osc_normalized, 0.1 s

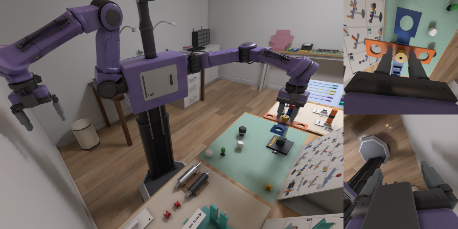R 204 -487 397, 0 0 -100, 0 -100 0, 94. L 551 390 251, 0 -1 -100, -96 -27 0, 39. Base. Camera 850 -295 682, -77 36 -53, 48 87 -10

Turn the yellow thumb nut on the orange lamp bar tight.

[0.000, 0.000, 0.000, 0.000, 0.000, 0.000, -1.00, 0.000, 0.000, 0.000, 0.000, 0.000, 0.000, 1.00, 0.000, 0.000, 0.000]
